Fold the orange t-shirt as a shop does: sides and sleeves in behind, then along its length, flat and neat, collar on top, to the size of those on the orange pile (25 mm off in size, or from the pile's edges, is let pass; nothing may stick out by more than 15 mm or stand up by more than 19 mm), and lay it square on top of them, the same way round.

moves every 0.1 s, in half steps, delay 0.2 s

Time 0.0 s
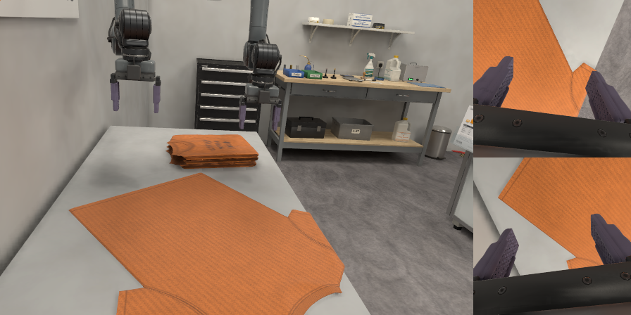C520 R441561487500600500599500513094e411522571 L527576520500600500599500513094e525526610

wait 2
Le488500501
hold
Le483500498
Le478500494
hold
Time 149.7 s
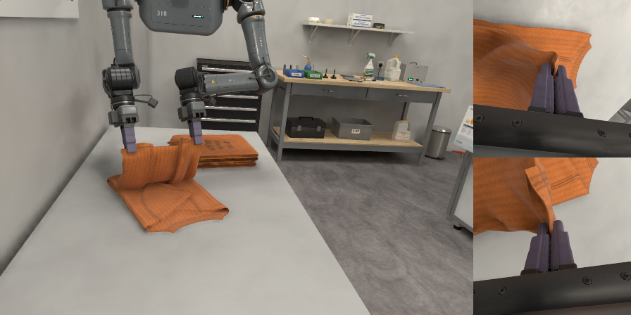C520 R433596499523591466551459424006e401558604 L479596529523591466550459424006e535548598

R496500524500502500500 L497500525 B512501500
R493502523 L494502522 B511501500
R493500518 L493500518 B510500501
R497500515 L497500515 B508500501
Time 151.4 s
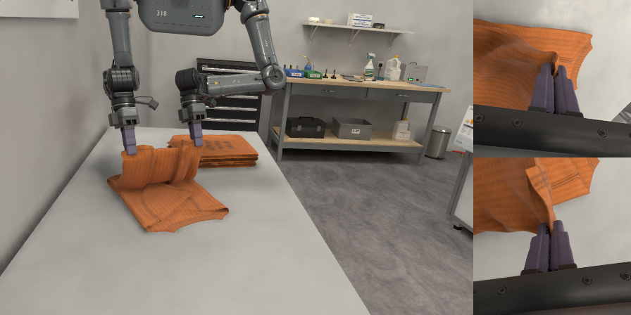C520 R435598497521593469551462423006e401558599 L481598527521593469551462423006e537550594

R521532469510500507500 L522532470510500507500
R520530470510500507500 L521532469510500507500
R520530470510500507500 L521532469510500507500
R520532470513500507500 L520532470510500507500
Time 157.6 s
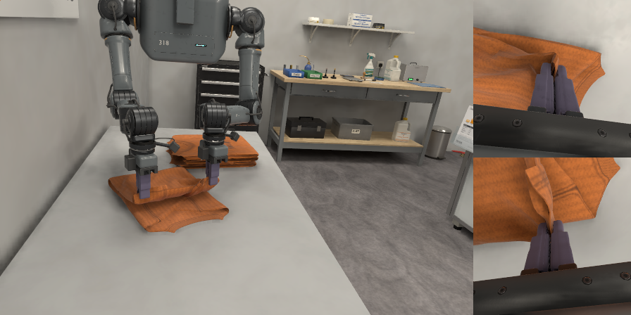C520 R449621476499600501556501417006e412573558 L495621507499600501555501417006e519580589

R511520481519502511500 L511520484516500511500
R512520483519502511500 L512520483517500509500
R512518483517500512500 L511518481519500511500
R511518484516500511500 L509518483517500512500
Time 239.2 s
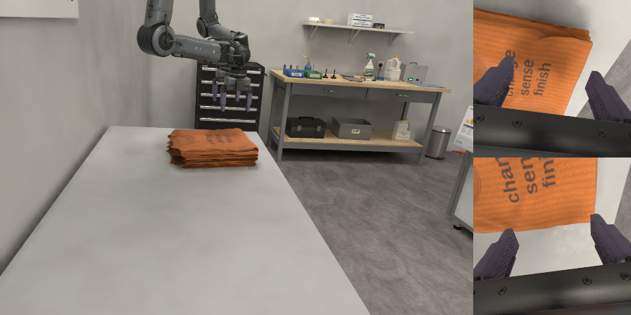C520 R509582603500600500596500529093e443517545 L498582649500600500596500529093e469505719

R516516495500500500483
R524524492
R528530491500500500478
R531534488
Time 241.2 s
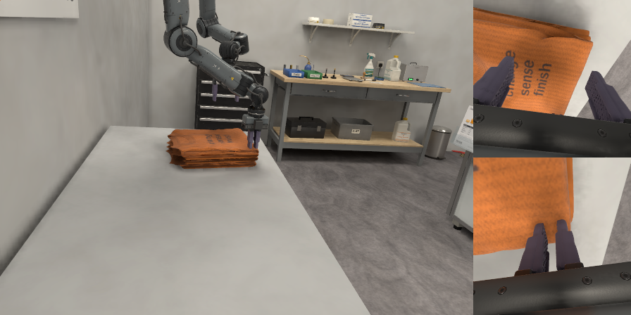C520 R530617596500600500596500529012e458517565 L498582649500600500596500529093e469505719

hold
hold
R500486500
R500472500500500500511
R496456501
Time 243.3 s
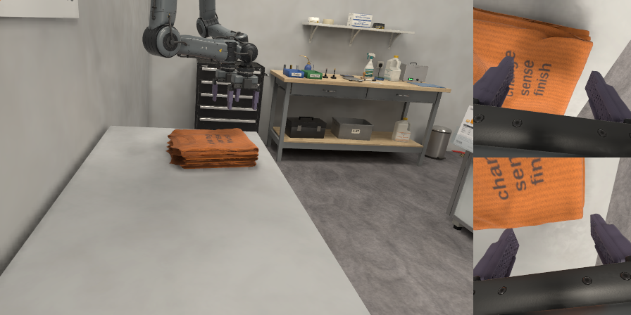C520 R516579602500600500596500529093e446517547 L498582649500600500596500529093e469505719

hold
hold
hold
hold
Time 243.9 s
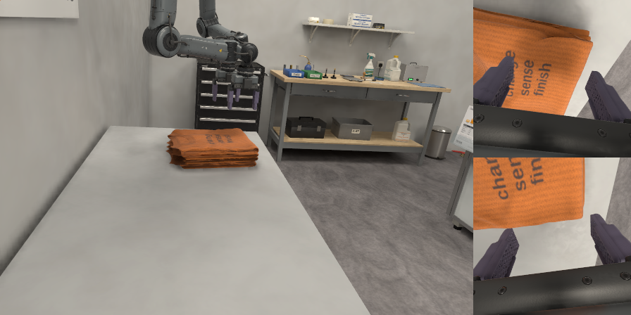C520 R516579602500600500596500529093e446517547 L498582648500600500596500529093e469505719

done
